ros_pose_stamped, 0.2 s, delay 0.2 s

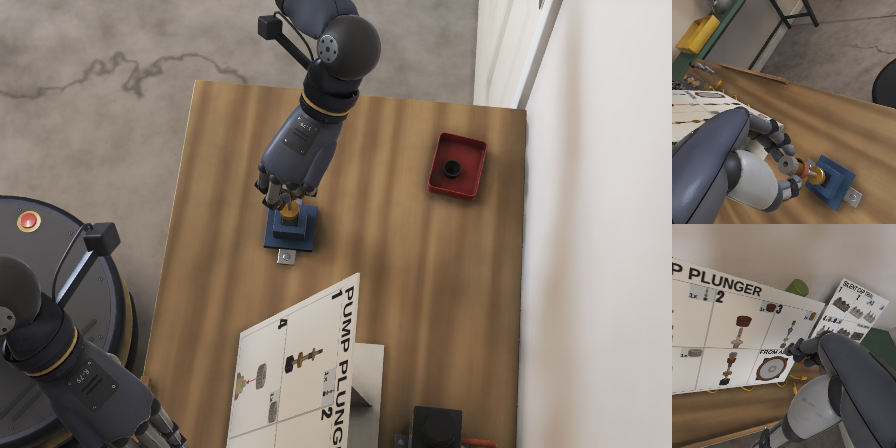R 622 -7 312, 0 0 -100, 100 0 0, 96, tips 15 -12 123, 21 106 124, 4 106 125, -13 107 122, -28 104 102. L 513 345 147, -1 1 -100, -7 100 1, 22, tips 16 -29 124, 24 -65 125, 6 -67 126, -10 -41 56, -22 -41 51. Base. Camera 927 -73 1360, -25 31 -92, 77 64 1
right_pose: {position: {x: 0.6220, y: -0.0073, z: 0.3116}, orientation: {x: -0.707, y: -0.707, z: 0.001, w: 0.000}}
right_gripper: {position: 0.0960}
right_thumb: {thumb_x: 0.0149, thumb_y: -0.0120, thumb_z: 0.1231}
right_index: {index_x: 0.0211, index_y: 0.1056, index_z: 0.1242}
right_middle: {middle_x: 0.0040, middle_y: 0.1063, middle_z: 0.1253}
right_ring: {ring_x: -0.0125, ring_y: 0.1067, ring_z: 0.1216}
right_little: {little_x: -0.0282, little_y: 0.1044, little_z: 0.1022}
left_pose: {position: {x: 0.5125, y: 0.3447, z: 0.1474}, orientation: {x: 0.034, y: -0.999, z: -0.007, w: 0.003}}
left_gripper: {position: 0.0223}
left_thumb: {thumb_x: 0.0156, thumb_y: -0.0286, thumb_z: 0.1241}
left_index: {index_x: 0.0239, index_y: -0.0648, index_z: 0.1246}
left_middle: {middle_x: 0.0057, middle_y: -0.0669, middle_z: 0.1256}
left_ring: {ring_x: -0.0101, ring_y: -0.0413, ring_z: 0.0560}
left_little: {little_x: -0.0217, little_y: -0.0414, little_z: 0.0508}
base: {forward: 0.0000, left: 0.0000, turn_left: 0.000}

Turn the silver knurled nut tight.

right_pose: {position: {x: 0.6223, y: -0.0082, z: 0.3113}, orientation: {x: -0.707, y: -0.707, z: 0.000, w: 0.000}}
left_pose: {position: {x: 0.5122, y: 0.3428, z: 0.1483}, orientation: {x: 0.421, y: -0.907, z: -0.003, w: 0.001}}
left_gripper: {position: 0.0245}
left_thumb: {thumb_x: 0.0158, thumb_y: -0.0277, thumb_z: 0.1241}
left_index: {index_x: 0.0239, index_y: -0.0663, index_z: 0.1246}
left_middle: {middle_x: 0.0057, middle_y: -0.0678, middle_z: 0.1256}
left_ring: {ring_x: -0.0100, ring_y: -0.0403, ring_z: 0.0590}
left_little: {little_x: -0.0217, little_y: -0.0404, little_z: 0.0538}
